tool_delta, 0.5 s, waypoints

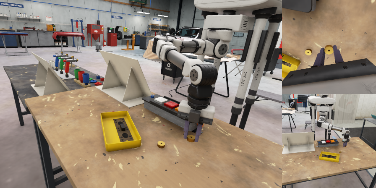R 199 340 499, 0 100 -1, 90 -1 -43, 27. Base. Camera 407, 2 36 93, 100 -6 0

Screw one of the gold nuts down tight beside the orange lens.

R562493440501501481493 B501499500
